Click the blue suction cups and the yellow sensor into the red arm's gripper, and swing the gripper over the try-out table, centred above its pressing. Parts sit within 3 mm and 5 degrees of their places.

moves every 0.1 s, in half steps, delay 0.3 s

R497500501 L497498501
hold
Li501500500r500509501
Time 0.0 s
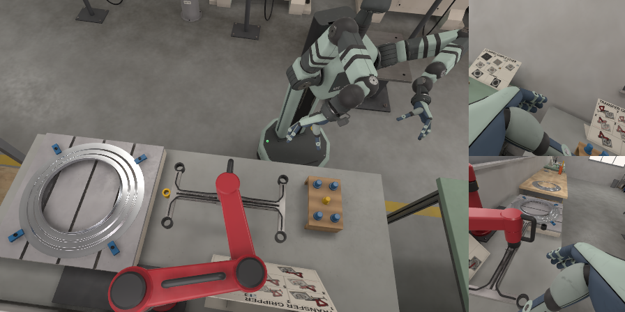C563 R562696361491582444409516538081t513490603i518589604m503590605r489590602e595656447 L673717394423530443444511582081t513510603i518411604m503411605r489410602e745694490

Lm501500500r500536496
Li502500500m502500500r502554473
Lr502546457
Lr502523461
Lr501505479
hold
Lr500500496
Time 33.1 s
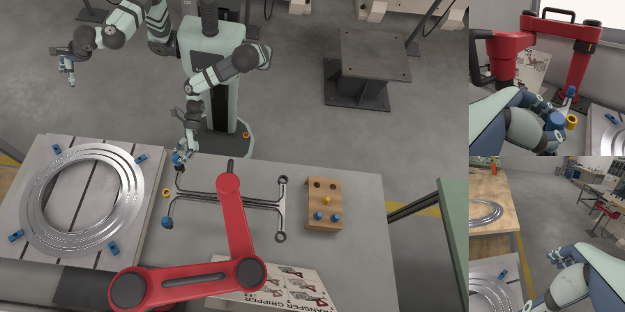C563 R364682413465582455439516577081t513490603i518589604m503590605r489590602e435641472 L454733365433554449438497578020t513480605i520447606m505447605r492464547e514663422

L501516503
L501532503
L502544501
L502546501e486534479
L501546503
L503540503
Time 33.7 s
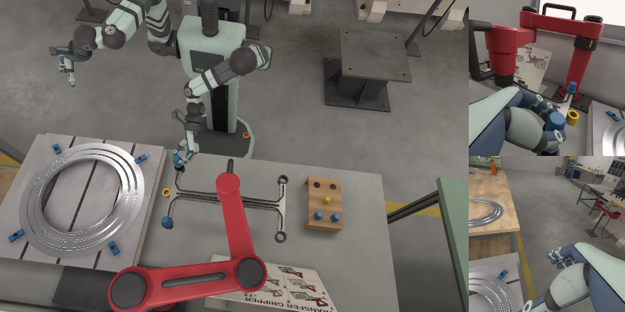C563 R364682413465582455439516577081t513490603i518589604m503590605r489590602e435641472 L454739365433554449438497578020t513480605i520447606m505447605r492464547e512667420

L503534503m500503499r500499499
L503528503
L504526501
L504534501
L502542501t499486497m499504499
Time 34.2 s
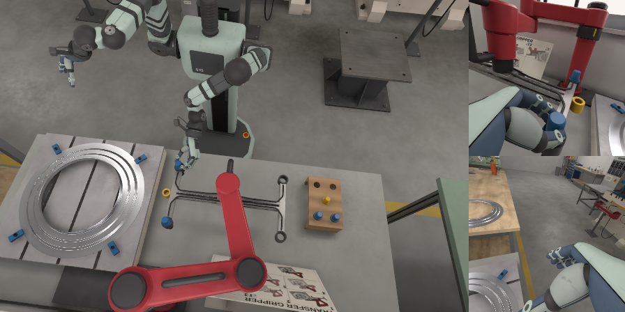C563 R364681413465582455439516577081t513490603i518589604m503590605r489590602e435641472 L454749365433554449438497578020t514480605i520447606m506447604r492464547e508674416

L502546501
L502532501
L502516501
L503502499
L502492501
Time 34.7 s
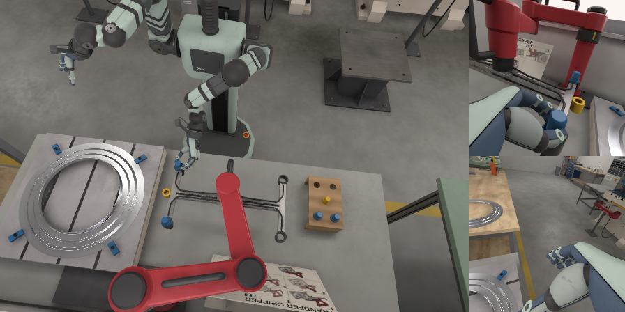C563 R365681414465582455439516577081t513490603i518589604m503590605r489590602e434641471 L454750366432552448438498579020t516480605i520447606m508447603r492463547e506676415

L502492501
hold
hold
hold
L504494501t501489497i500505498m500503499
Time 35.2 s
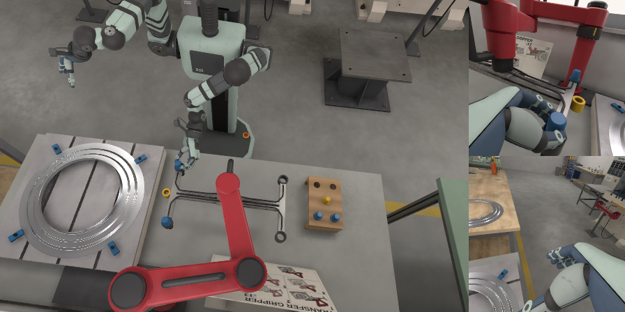C563 R364682413465582455439516577081t513490603i518589604m503590605r489590602e435642471 L454749365433555450438496578020t513481605i520448606m505448604r492463547e508673416

L504492501t501496500i500502500m500501500
Lt500501500i500499500m500499500
L505490504
L512478510t501500500i500498500m500498500
L522466515t501500500
L550462520500496500500t501502500i500497500m500496500
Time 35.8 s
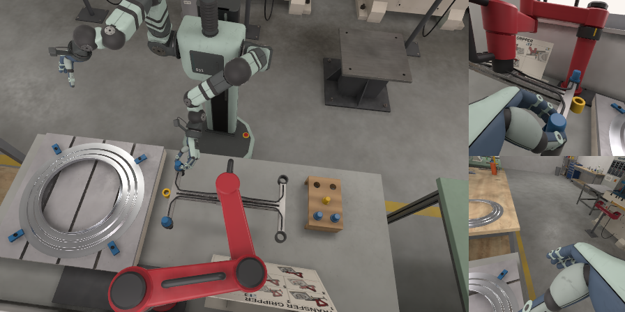C563 R364682413465582455439516577081t513490603i518589604m503590605r489590602e435641472 L454748365433554449438497578023t512483605i520447606m505447604r492463547e508672417

L577464522502492501500t500505499i500492499m500493500r500501503
L594474521503488499500t500507499i500488499m500489500r500501504e544460520
L602486517501486498500t500508500i500487500m500488501r500501504e534462525
L605492512501484498500t500505500m500491501r500501505
L606494508501484496500t500502500i500495500r500501504
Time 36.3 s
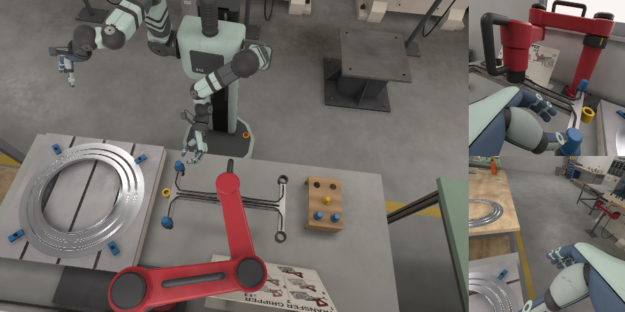C563 R364682413465582455439516577081t513490603i518589604m503590605r489590602e435641472 L467739369435555447435496576031t513486605i520442605m505442604r492464548e519662421

L608496504501486496500r500501504
L607498500501488498500m500499500
L607498494501490498500
L607498492501490498500
L607500492501488498500e627524515
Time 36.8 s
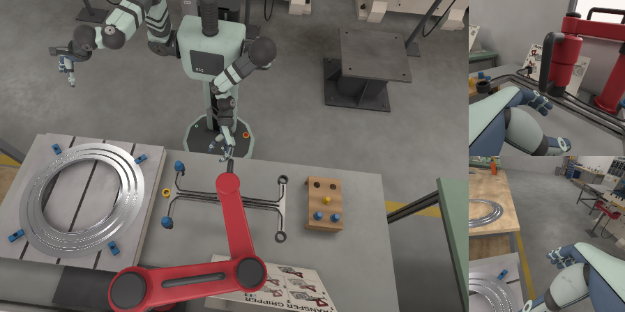C563 R364682413465582455439516577081t513490603i518589604m503590605r489590602e435641472 L499738371445557439424497565048t513491605i520431605m505431605r492466555e535657425

L606500489501488498500e643544524
L605500485501490498500e651560539
L605502478501490498500e645574552
L603504472501490498500
L599508466501490498500
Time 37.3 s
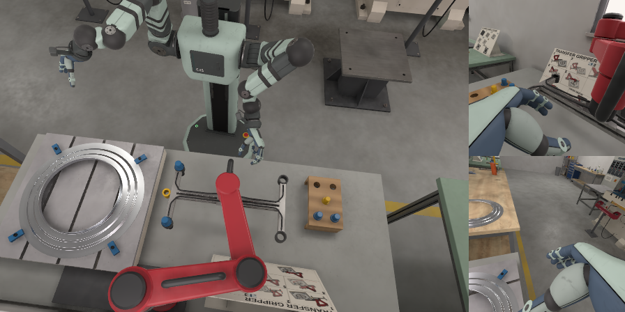C563 R365681413465582455439516577081t513490603i518589604m503590605r489590602e435642472 L528738367452558434418498558048t513491605i520430605m505431605r492466555e571666431

L594508460501492498500
L592508455501492498500e567606548
L592510453499492497500e549608536
L594512454501490498500e530592524
L594510454501490498500e515560517
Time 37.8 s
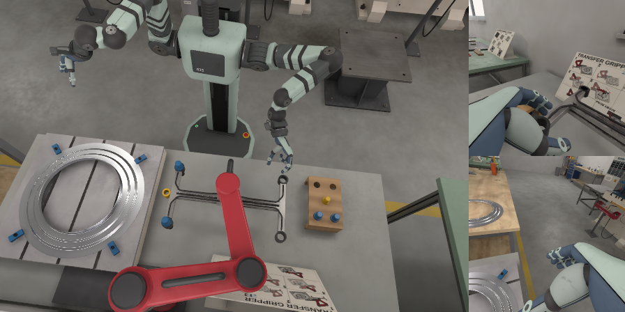C563 R365681413465582455439516577081t513490603i518589604m503590605r489590602e435641472 L552739358458559431414498551048t513491605i520430605m505431605r492466555e598691447

L592510453499490497500e506528506
L590508453499492497500e499500497
L592512455501492498500
L591516457499492497500
L590530461499492497500
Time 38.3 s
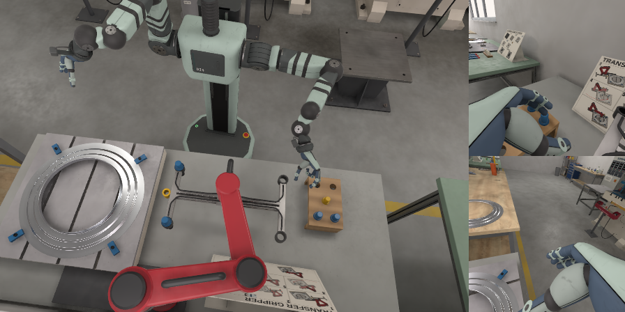C563 R365682413465582455439516577081t513490603i518589604m503590605r489590602e434641472 L580743342465560428410499543048t513491605i520430605m505431605r492466555e602705451

L585542468
L581554475500496500500
L572564485500496500500
L559566491
L541554496
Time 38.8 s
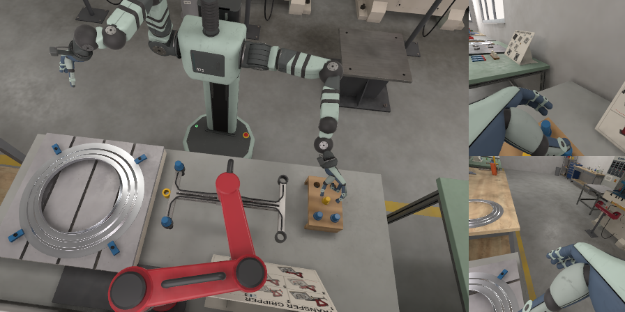C563 R365681413465582455439516577081t513490603i518589604m503590605r489590602e435641472 L603751332469560426408500538048t513491605i520430605m505431605r492466555e599701444

L525536500
L512518502
hold
hold
hold
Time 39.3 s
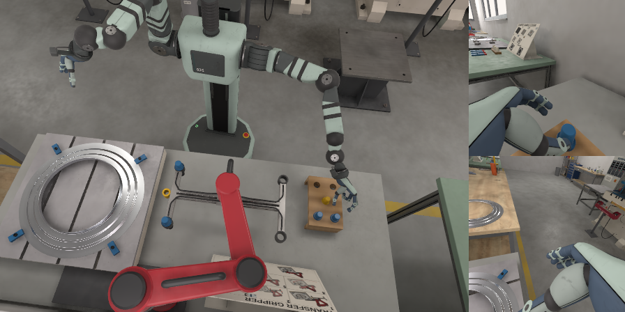C563 R365681413465582455439516577081t513490603i518589604m503590605r489590602e434641472 L615766330470560426407499537048t513491605i520430605m505431605r492466555e595704436

hold
hold
L497496503
hold
L497496503
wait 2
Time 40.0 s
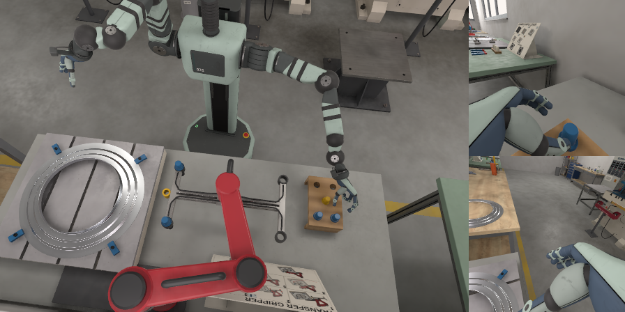C563 R365681413465582455439516577081t513490603i518589604m503590605r489590602e434641472 L615766330470560426407499537048t513491605i520430605m505431605r492466555e595704436

L491514489499500497500t500498500i500502500m500502500
L485532474t500495500i500505500m500505500
L482540469t500495500m500505500
L484536472501498498500t500495500i500505500m500505500
L488520486t500496500i500505500m500505500
Lt500496500m500505500
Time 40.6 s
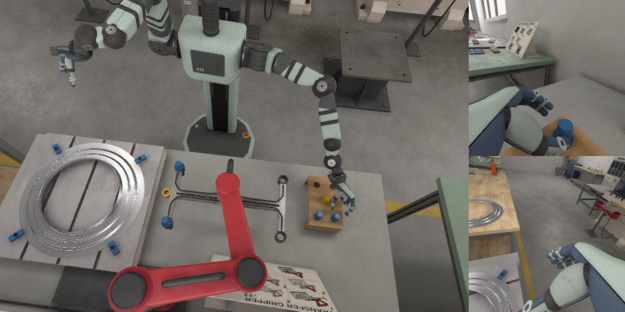C563 R365681413465582455439516577081t513490603i518589604m503590605r489590602e434641472 L613772325470560426407500537041t513488605i520434605m505435605r492466555e590707429

Lt500496500i500505500m500505500
Lt500496500i500504500m500505500
Lt500496500i500504500m500505500
Lt500495500i500504500m500505500
Lt500495500i500504500m500505500
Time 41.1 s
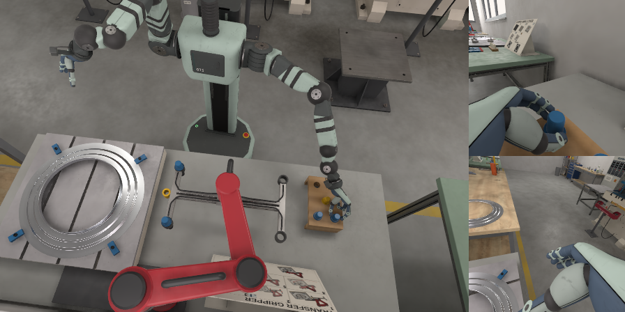C563 R365681413465582455439516577081t513490603i518589604m503590605r489590602e435641472 L612775323472560425407501536028t513482605i520441605m505442605r492466555e588709426

Lt500495500i500504500m500501500
L499494504t500498499i500501500m500502499
Lt500493498i499502499m500503498
L499490502t501489497i499504499m500506498r500500497
L497486501t501487497i499505499m500506498
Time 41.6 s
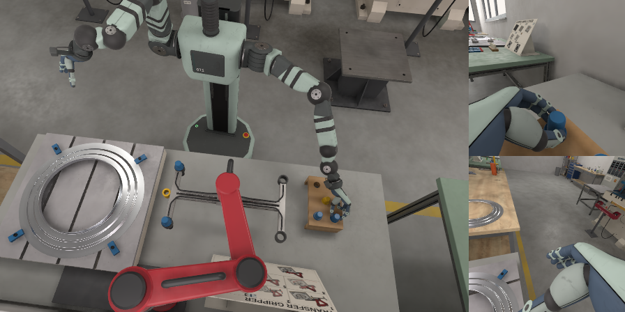C563 R365681413465582455439516577081t513490603i518589604m503590605r489590602e434641472 L612775323472560425407501536022t513479605i520444606m505445606r492466555e588709426

L497478503
L499472504i500506498r500500498
L499464504m499507497r500500498
L497458503r500500498
L497446501
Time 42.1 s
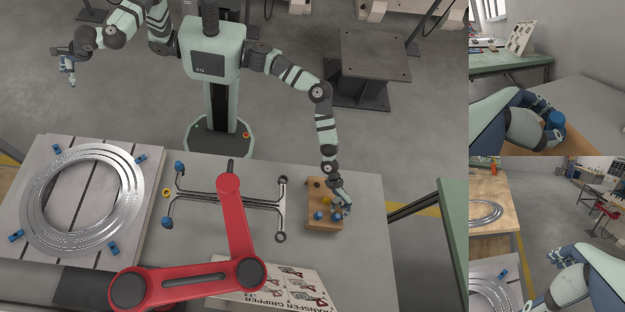C563 R365681413465582455439516577081t513490603i518589604m503590605r489590602e434641472 L612771323472560425407501536020t513478604i520444605m506446605r492466552e589707427

L497436503i499505499m500506498r500500498
L497428503
L496422501499502502500
L488418498r500499498
L475414494500504500500
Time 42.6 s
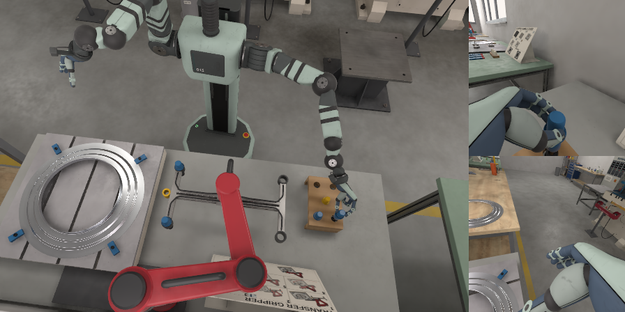C563 R365681413465582455439516577081t513490603i518589604m503590605r489590602e434641472 L612755323472560425407501536020t513478604i520445605m505446605r492466549e592700432

L460412487500506500500
L448412484500506500500
L438416478500506500500e476466484
L430424476500506500500
L423440472500508500500
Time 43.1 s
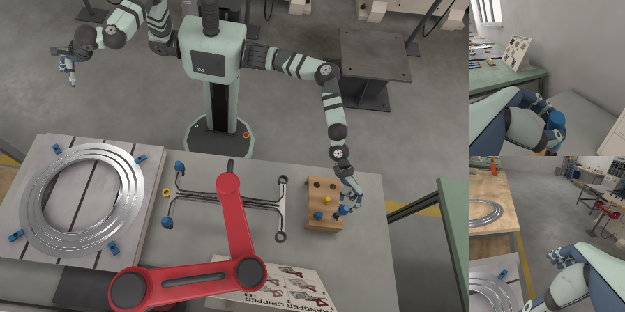C563 R365681413465582455439516577081t513490603i518589604m503590605r489590602e434641472 L604734320468560427408501540020t513478604i520445605m506446605r492465547e590690434

L413454469500508500500
L408474465500506500500
L404484464500506500500
L404490464500506500500
L403490463498508499500
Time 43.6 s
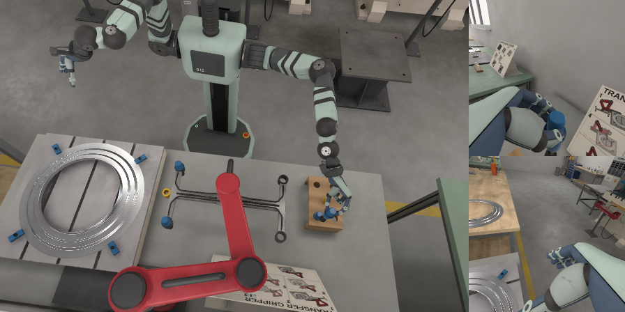C563 R365681413465582455439516577081t513490603i518589604m503590605r489590602e435641472 L580720310463560429411500546020t513478604i520445605m506446605r492465547e580682426

L408492467498506499500
L415492469500506500500
L434492477
L456494486500502500500
L478496495
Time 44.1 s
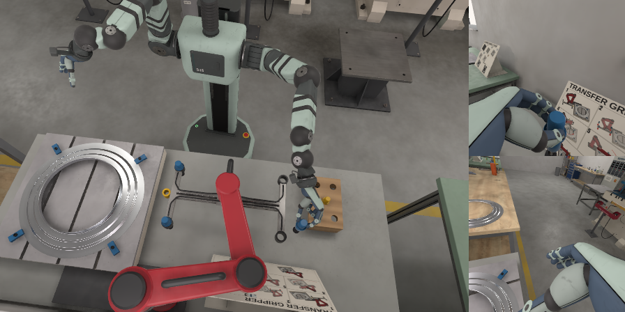C563 R365681413465582455439516577081t513490603i518589604m503590605r489590602e435641472 L556719300459560431414501551020t513478604i520445605m506446605r492465547e565680416

hold
hold
hold
L496512505
L494528506
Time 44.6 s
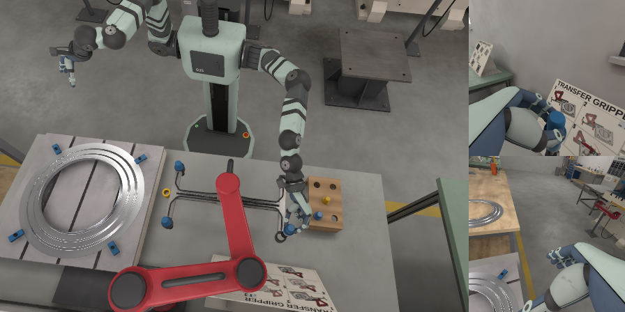C563 R365681413465582455439516577081t513490603i518589604m503590605r489590602e435641472 L552719299459560432414500552020t513478604i520445605m506446605r492465547e560681413

L496538505501500498500
L499536504
L498530506
L498522506
L499516504
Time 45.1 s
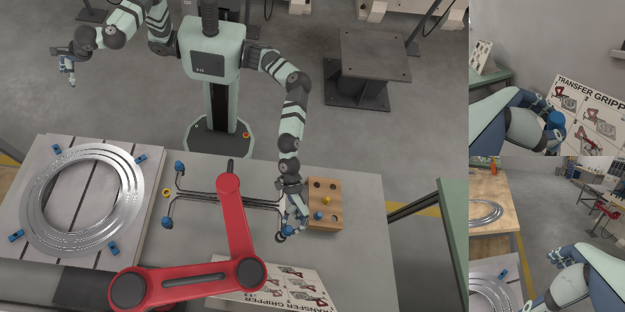C563 R365681413465582455439516577081t513490603i518589604m503590605r489590602e435641472 L551726299459561432414501552020t513478604i520445605m506446605r492465547e561683413

L499514504
L499514504
L497512503
L497506501
hold
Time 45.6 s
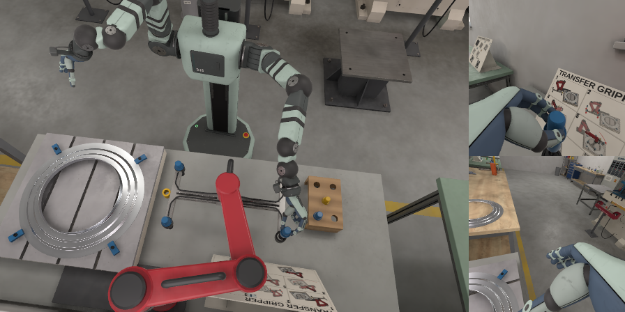C563 R365681413465582455439516577081t513490603i518589604m503590605r489590602e435641472 L551732299459561432414501552020t513478604i520445605m506446605r492465547e562685412

hold
Lt502488497r500499500
hold
hold
L499514504
L499530504
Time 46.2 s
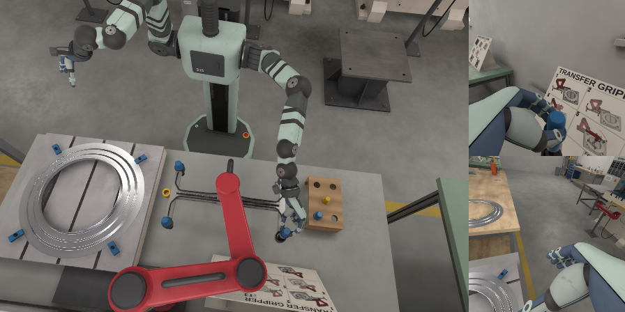C563 R365681413465582455439516577081t513490603i518589604m503590605r489590602e435641472 L551733299459561432414501552020t513478605i520445605m506446605r492464547e561686412

L501542504
L499544504
L499546504
L499538504
L499532504
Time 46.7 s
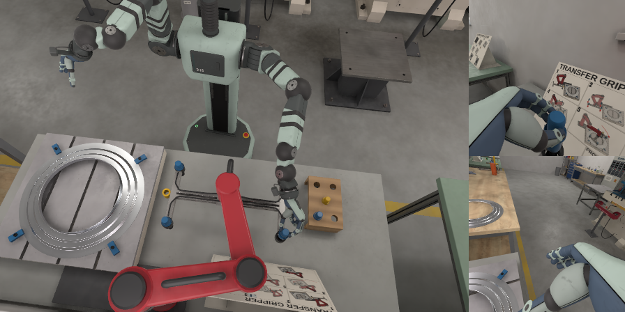C563 R365681413465582455439516577081t513490603i518589604m503590605r489590602e435641472 L551740299459561432415501552020t513478605i520445605m506446605r492464547e562690410

L499526504
L499524504
L501532504
L501540503
L499546502
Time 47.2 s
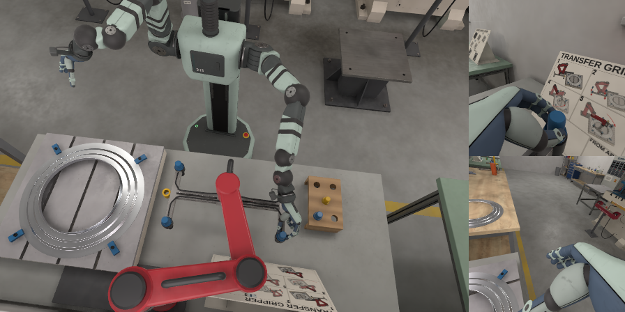C563 R365681413465582455439516577081t513490603i518589604m503590605r489590602e435641472 L551749299459560431414501552020t515478605i520445605m506446605r492464547e561694409

L499532502
L501516503
L502502501
L501492503
L501490504
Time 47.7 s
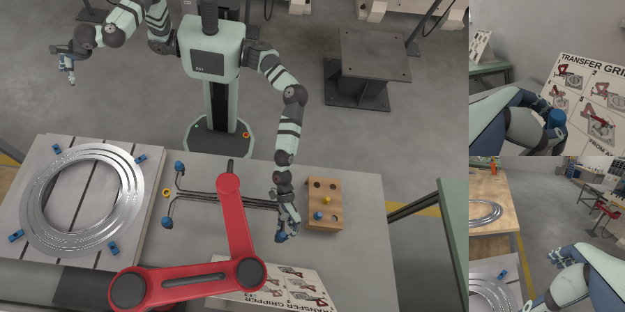C563 R364682413465582455439516577081t513490603i518589604m503590605r489590602e434641471 L551749299459559430414502552020t516478604i520444605m507446604r492464547e561695409

hold
hold
hold
L499492502t500490498i500503499m500504499
Lt500497500i500501500m500501500
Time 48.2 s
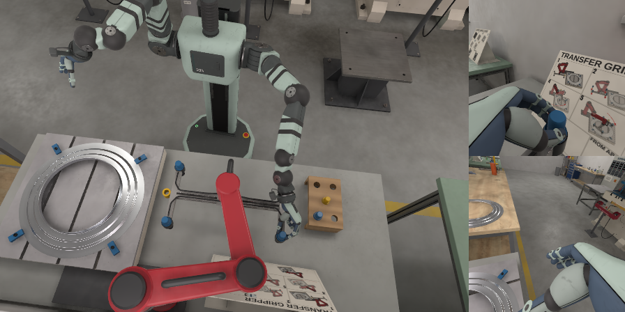C563 R365682413465582455439516577081t513490603i518589604m503590605r489590602e435641472 L551749299459561432415501552020t514478605i520445605m506447605r492464547e561693409

L499490504t501500500i500499500m500499500
L501488504t501500500
L505478512t501500500i500499500m500499500
L514466523t501500500i500498500m500498500
L533460542501498498500t501503499i500496500m500496500
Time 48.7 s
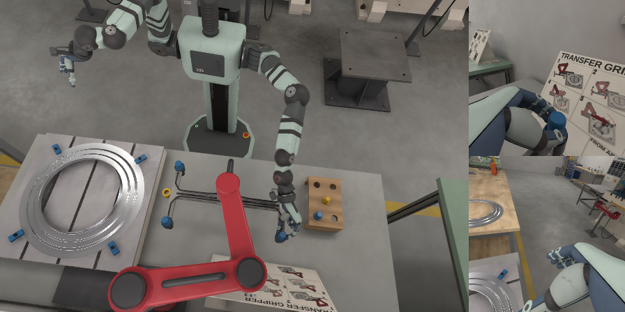C563 R365681413465582455439516577081t513490603i518589604m503590605r489590602e435641472 L551747299459561432414501552023t514480605i520444605m506446605r492464547e562693409

L552464556503496499500t500506499i500493500m500492500r500501503e558474543
L568476565504496499500t499509500i500491500m500489500r500501504
L575488568507496498500t498509500i500490500m500489500r500501504
L580498567507494498500m500492500r500501505
L578506564505494497500r500501504
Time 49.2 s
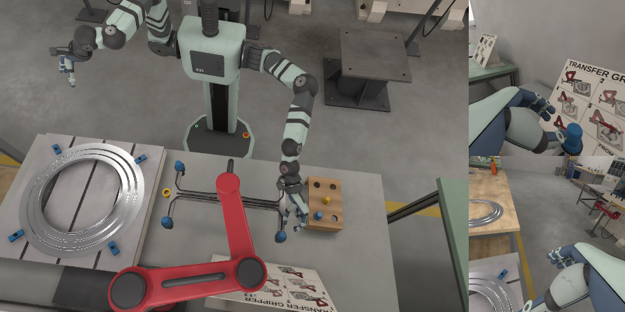C563 R365681413465582455439516577081t513490603i518589604m503590605r489590602e435641472 L560739308461561431413501550032t514484604i520439605m506440605r492464548e575686420

L576522559505496497500
L574542552505496497500r500500502
L568560542r500500501
L559574531
L550582522
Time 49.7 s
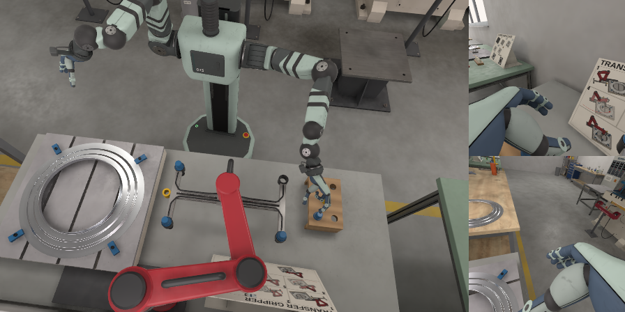C563 R365681413465582455439516577081t513490603i518589604m503590605r489590602e435641472 L582742325466566433411500546048t513491604i520430605m506431605r492466554e590689435

L541578515500498500500
L531560510
L518538508
L508518507
hold
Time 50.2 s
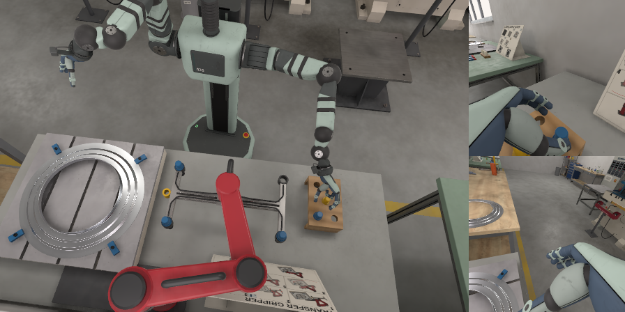C563 R365681413465582455439516577081t513490603i518589604m503590605r489590602e434641472 L596763331467567433410500545049t513491604i520430605m506430605r492466555e595699437

hold
L499496502
L498500499t500498500i500502500m500502500
L492514487t500495500i500505500m500505500
L485528474t500495500
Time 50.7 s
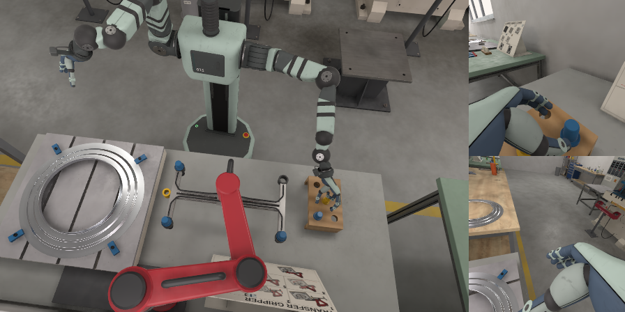C563 R365681413465582455439516577081t513490603i518589604m503590605r489590602e434641472 L598767332467566433410500544049t513491604i520430605m506430605r492466555e595700436

L480534469501502498500t500495500i500505500m500505500
L484532472t500496500i500505500m500505500
L490518484t500496500i500505500m500505500
Lt500496500i500505500m500505500
Lt500496500i500505500m500505500
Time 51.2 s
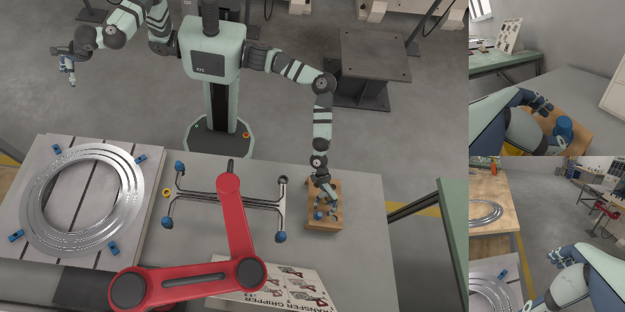C563 R365681413465582455439516577081t513490603i518589604m503590605r489590602e435641472 L595773326467567434411500545038t513486604i520436605m506436605r492466555e588702427

Lt500496500i500505500m500505500
L497496503t500496500i500505500m500505500
Lt500496500i500505500m500505500
Lt500495500i500503500m500505500
Lt500499500i500501500m500501500
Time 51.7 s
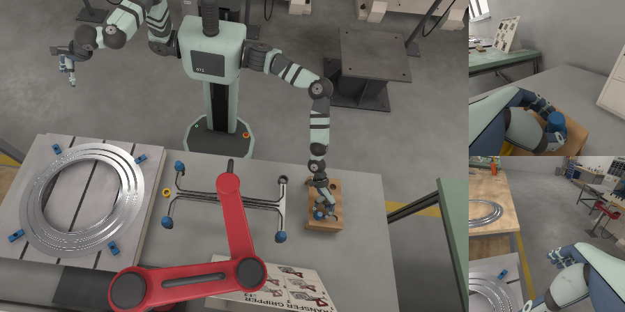C563 R365681413465582455439516577081t513490603i518589604m503590605r489590602e435641472 L595775325467567434411500545025t513481605i520444605m506444605r492466555e587703426

Lt500495499i499503499m500502499
L499494502t501490498i499505499m499504498r500500498
L499490502t501487497i499506498m499505498
L499486502r500500497
L497480503t501487497i499508498m500506498
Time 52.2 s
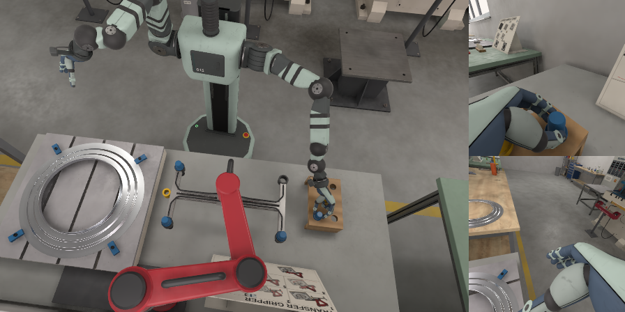C563 R365681413465582455439516577081t513490603i518589604m503590605r489590602e435641472 L595775324467567434411500545022t513480605i520445606m506446606r492466555e587703426

L497472503r500500498
L499464504r500500498
L499458504
L499444504i499507498r500500498
L497432503
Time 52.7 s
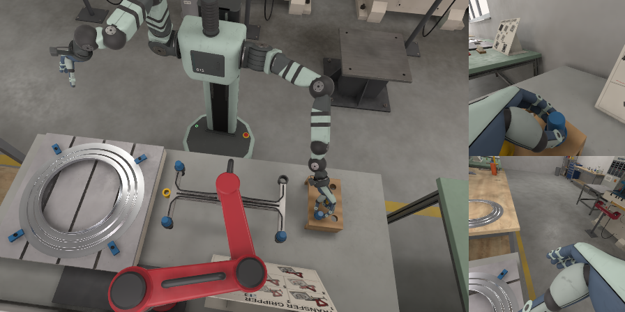C563 R365681413465582455439516577081t513490603i518589604m503590605r489590602e435641472 L595769324467567434411500545020t512479605i520446606m505447605r492466551e588700428

L497424503r500500498
L494418505e509478519
L482412509500502500500
L471408518499504502500r500499499
L457406524499504502500
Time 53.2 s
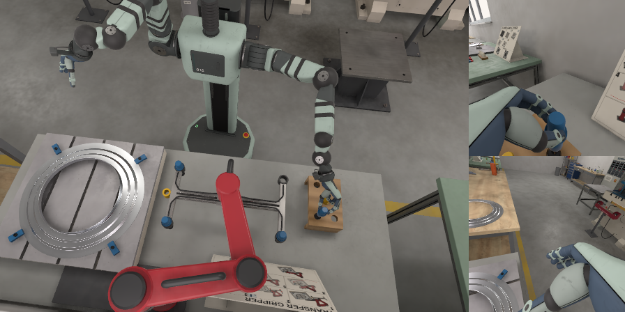C563 R365681413465582455439516577081t513490603i518589604m503590605r489590602e435641472 L595754325467567434411501545020t512479605i520446606m505447605r492466549e591693433

L448408532500506500500
L439414540500508500500
L432428550502508501500r500499499
L426448561502508501500e511492526
L422464568500508500500e518516522
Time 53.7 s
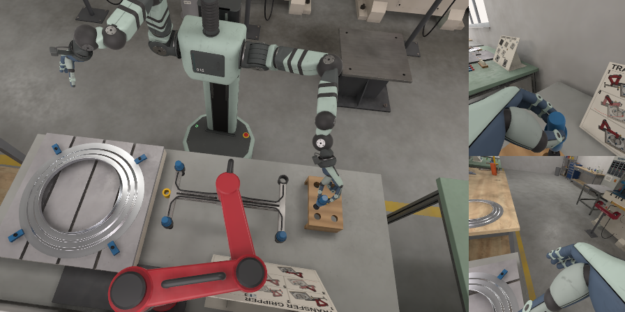C563 R365681413465582455439516577081t513490603i518589604m503590605r489590602e435641472 L585730330464567435413500549020t512479605i520446606m505447605r492465548e594685442

L423478572500508500500e517528514
L428488570500508500500e513528506
L445492554500506500500e506518500
L461496536e501506496
L479498521502502501500
